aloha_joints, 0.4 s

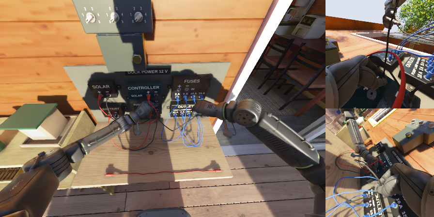R joints 20 57 -21 127 71 -49 -20, 475 -163 251, 39 21 -90, 44 81 38, 0, tips 10 34 104, 14 40 105, 6 38 53, -9 36 47, -19 35 43. L joints 47 30 -72 73 27 36 5, 610 6 188, 69 -65 -31, 9 50 -86, 1, tips 15 -29 105, 13 -48 106, 6 -38 52, -9 -36 47, -18 -35 42. Torso joints 687. Base. Camera 133 -5 654, 70 -4 -71, -6 -100 0
[0.823, 0.527, -1.257, 1.268, 0.473, 0.628, 0.082, 0.02, 0.015, -0.029, 0.105, 0.013, -0.048, 0.106, 0.006, -0.038, 0.052, -0.009, -0.036, 0.047, -0.018, -0.035, 0.042, 0.356, 1.003, -0.370, 2.222, 1.238, -0.850, -0.349, 0.00, 0.010, 0.034, 0.104, 0.014, 0.040, 0.105, 0.006, 0.038, 0.053, -0.009, 0.036, 0.047, -0.019, 0.035, 0.043, 0.687, 0.000, 0.000, 0.000]

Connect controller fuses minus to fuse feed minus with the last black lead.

[0.825, 0.524, -1.258, 1.264, 0.473, 0.629, 0.084, 0.00, 0.016, -0.053, 0.095, 0.018, -0.022, 0.094, 0.006, -0.038, 0.052, -0.009, -0.036, 0.047, -0.018, -0.035, 0.043, 0.364, 1.045, -0.254, 2.230, 1.587, -0.841, -0.489, 0.00, 0.014, 0.049, 0.098, 0.018, 0.026, 0.098, 0.006, 0.038, 0.053, -0.009, 0.037, 0.047, -0.018, 0.035, 0.043, 0.687, 0.000, 0.000, 0.000]
